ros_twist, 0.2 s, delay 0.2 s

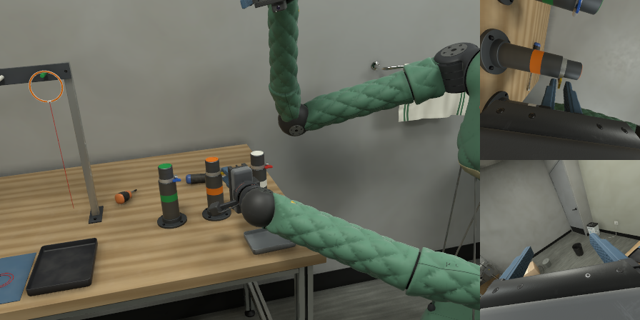R 775 -135 567, 56 83 -7, 80 -56 -19, 110. L 891 -188 130, 4 -100 0, 0 0 100, 16. Camera 1218 856 609, -31 -88 -37, -93 35 -6

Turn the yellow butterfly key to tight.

right_twist: {linear: {x: 0.000, y: 0.000, z: 0.000}, angular: {x: 0.00, y: 0.00, z: 0.00}}
right_gripper: {position: 0.110}
left_twist: {linear: {x: -0.001, y: 0.000, z: 0.000}, angular: {x: 0.00, y: 0.00, z: 0.04}}
left_gripper: {position: 0.012}
